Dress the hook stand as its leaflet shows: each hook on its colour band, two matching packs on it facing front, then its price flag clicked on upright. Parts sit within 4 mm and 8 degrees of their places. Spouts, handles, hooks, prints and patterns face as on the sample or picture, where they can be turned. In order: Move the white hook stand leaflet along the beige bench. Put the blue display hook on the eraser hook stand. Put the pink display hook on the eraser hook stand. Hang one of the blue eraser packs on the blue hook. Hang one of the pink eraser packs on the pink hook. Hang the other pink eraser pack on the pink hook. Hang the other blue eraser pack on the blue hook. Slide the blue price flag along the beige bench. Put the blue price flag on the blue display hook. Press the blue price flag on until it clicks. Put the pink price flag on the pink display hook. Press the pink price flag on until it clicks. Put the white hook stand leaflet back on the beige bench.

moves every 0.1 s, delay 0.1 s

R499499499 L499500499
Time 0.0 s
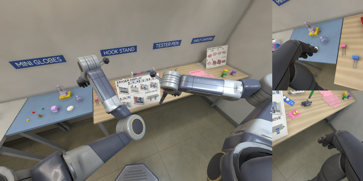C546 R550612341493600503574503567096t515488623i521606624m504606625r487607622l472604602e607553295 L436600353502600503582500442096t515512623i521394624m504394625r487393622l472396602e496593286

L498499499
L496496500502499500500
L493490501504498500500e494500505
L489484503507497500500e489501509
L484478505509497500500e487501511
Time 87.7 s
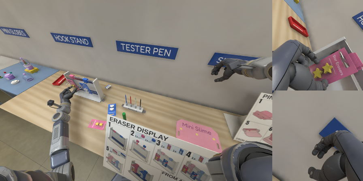C546 R604571341505594533517467593026t516526624i523567626m507567625r490540566l479539559e627568237 L382623376538489592592491461025t515481624i515426626m507455563r490458556l478458551e423633251

Lt500506500i500494500m500501505r500500503l500501504
Lt500504500m500500506r500501504l500501503
Lm500500506r500502507l501502506
Lm500500506r500501504l500500503
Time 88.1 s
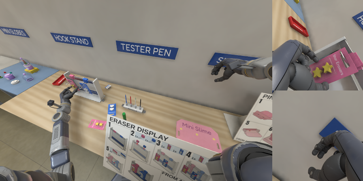C546 R604571341505594533517467593026t516526624i523567626m507567625r490540566l479539559e627568237 L382623376539489592591492461033t515486624i514420626m507455568r490459560l478460554e423633251

Lm500501505r500500504l500500503
L499499498m500501504r500500502l500500502
L499499497r500500502
Lr500500502
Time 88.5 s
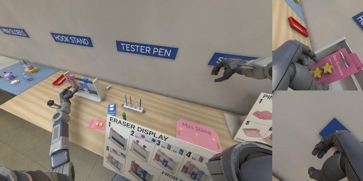C546 R604571341505594533517467593026t516526624i523567626m507567625r490540566l479539559e627568236 L382623376539489592591492461033t515486624i515420626m507457574r490459564l478460558e423633250

Lr500500502l500500501
Lr500501501
hold
L499500498l501501501
L498500494
L496500489e497500491
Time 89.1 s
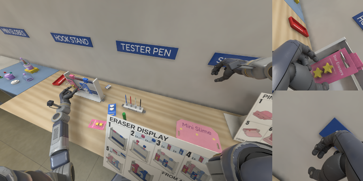C546 R604571341505594533517467593026t516526624i523567626m507567625r490540566l479539559e627568236 L382623375539489592591492461033t515486624i515420626m506457574r490460566l479461559e423633250

L493500482e498501487
L490500476
L490501471
L489501470
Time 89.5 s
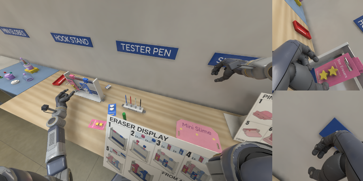C546 R604571341505594533517467593026t516526624i523567626m507567625r490540566l479539559e627568237 L378623365538489592592492461033t515486624i515420626m506457574r490460566l479461560e424634243

L493501480
hold
hold
hold
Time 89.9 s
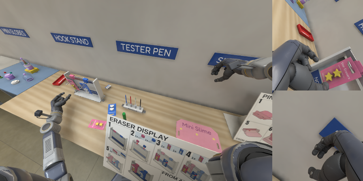C546 R604571342505594533517467593026t516526624i523567626m507567625r490540566l479539559e627568237 L376624361538489592592491461033t515486624i515420626m506457574r490460566l479461560e426635241

hold
B499506498
B498515495
B496527491
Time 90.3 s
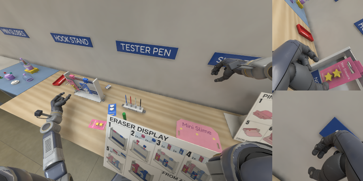C546 R603572341505594533517467593026t516526624i523567626m507567625r490540566l479539559e625568236 L375623360539489592592492461033t515486624i515420626m506457574r490460566l479461560e424635240

B495537487
B494546484
B493553481
B493558479
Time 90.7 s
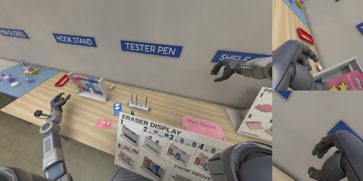C546 R603571341505594533517467593026t516526624i523567626m507567625r490540566l479539559e629567238 L375624360538489592592492461033t515486624i515420626m506457574r490460566l479461560e428635241

B492562478
B492564478
B492565478
B492563478
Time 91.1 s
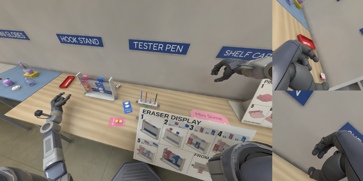C546 R604571342505594533517467593026t516526624i523567626m507567625r490540566l479539559e630568239 L376624361538489592592492461033t515486624i515420626m506457574r490460566l479461560e429635241

B492559479
B493554480
B494548483
B495539486
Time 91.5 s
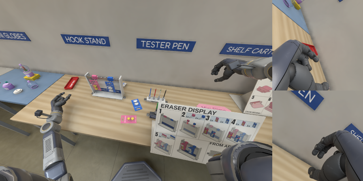C546 R604571342506594533517467593026t516526624i523567626m507567625r490540566l479539559e627568237 L376624361539489592591491460033t515486624i515420626m506457574r490460566l479461560e427635241

B496529490
B497519493
B499509497
hold
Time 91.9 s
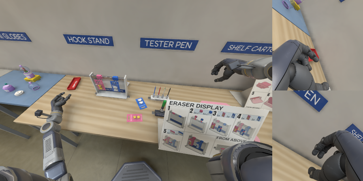C546 R604571342506594533517467593026t516526624i523567626m507567625r490540566l479539559e628568237 L377624361539489592591491460033t515486624i515420626m506457574r490460566l479461560e428635241

hold
hold
hold
hold
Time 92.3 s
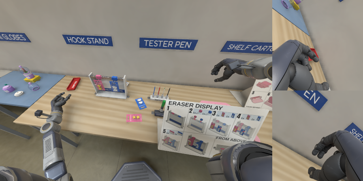C546 R604572342505594533517467593026t516526624i523567626m507567625r490540566l479539559e626568236 L376624361539489592592492461033t515486624i515420626m506457574r490460566l479461560e426635241

L503500492499502502500t500503500i500498500
L510500487497504505500
L519499487496506509500t500502500
L530498490494508512500
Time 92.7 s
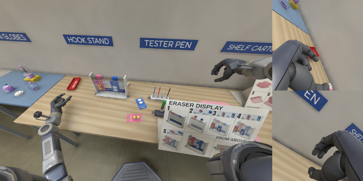C546 R604571341506594533517467593026t516526624i523567626m507567625r490540566l479539559e627568237 L381624357544496590590497456036t515488624i514418626m506457574r490460566l479461560e429636238

L537498492493509513500
L542497493493509514500
L545497493493510514500
L547497493493510513500
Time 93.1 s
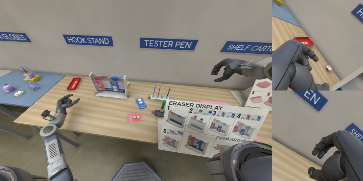C546 R604571342506594533517467593026t516526624i523567626m507567625r490540566l479539559e627568237 L397624353553513584583508445036t515488624i514418626m506457574r490460566l479461560e436637236

L548497493493510513500
L548497493492510514500
L548497492492510514500
L549497491492510513500
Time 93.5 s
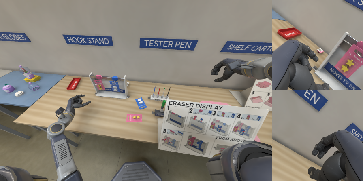C546 R604571342506594533517467593026t516526624i523567626m507567625r490540566l479539559e627568237 L421624349560537571570518431036t515488624i514418626m506457574r490460566l479461560e448638234

L550497491492510513500
L549498491492510513500
L549499490491510513500
L550499489491510513500e505499497
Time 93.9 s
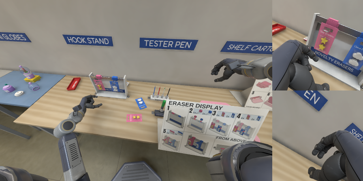C546 R604572342505594533517467593026t516526624i523567626m507567625r490540566l479539559e627568237 L440624345561555558557521421036t515488624i514418626m506457574r490460566l479461560e454638232

L550499489491510512500e499500498
L549500488491510512500e487501500
L549502488491511512500
L549503488491511512500
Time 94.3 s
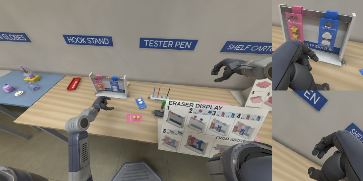C546 R604572342505594533517467593026t516526624i523567626m507567625r490540566l479539559e626568237 L465625339555575538537518409036t515488624i514418626m506457574r490460566l479461560e449638232

L549504487491511512500
L549506486491511512500e442490546
L548509487491511511500e456485556
L546510488491510511500
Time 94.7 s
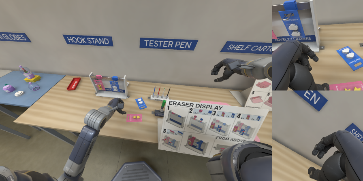C546 R604571342506594533517467593026t516526624i523567626m507567625r490540566l479539559e627568237 L487628332544588519519511402036t515488624i514418626m506457574r490460566l479461560e427634250

L540512489492510510500
L533515491493509509500
L523517494494508507500
L513515496496506505500
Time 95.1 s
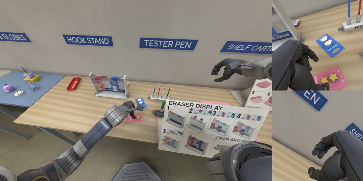C546 R604572341505594533517467593026t516526624i523567626m507567625r490540566l479539559e626568236 L501635328532595504505502400036t515488624i514418626m506457574r490460566l479461560e427629267

L504509498497503503500
L500503499499501501500
hold
hold
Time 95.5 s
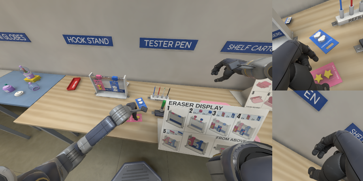C546 R604571341505594533517467593026t516526624i523567626m507567625r490540566l479539559e626568236 L502638328529596500502500400036t515488624i514418626m506457574r490460566l479461560e427629269

L502506499
L503513500
L503516500500500499500e500504492
L502515500e499503492
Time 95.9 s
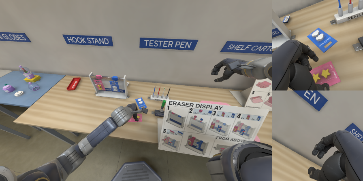C546 R604571341505594533517467593026t516526624i523567626m507567625r490540566l479539559e626568237 L504642328530595500502500400036t515488624i514418626m506457574r490460566l479461560e428630266

L501513499
L501510499t500495500i500504500
L501507499i500505500
L500503499t500495500
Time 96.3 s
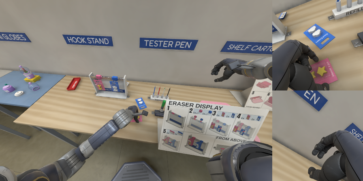C546 R604571341505594533517467593026t516526624i523567626m507567625r490540566l479539559e626568237 L505647328530595500502500400033t515486624i514420626m506457574r490460566l479461560e428631264

L499501499t500496500i500505500
Lt500496500i500506500
Lt500496500i500506500
Lt500501500i500502500
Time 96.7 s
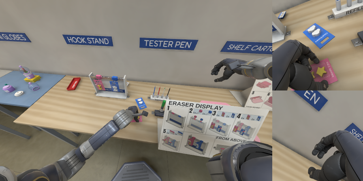C546 R604572341505594533517467593026t516526624i523567626m507567625r490540566l479539559e626568237 L505648328530595501502500400026t515482625i514426626m507457574r490460566l479461560e428631263

Lt500496499i501506499
Lt501491499i502510498m500500497r500500498l500500498
Lt501488498i502512497r500500497
Lm500500497l501500497
L499499499m500500497r500500497l501499497
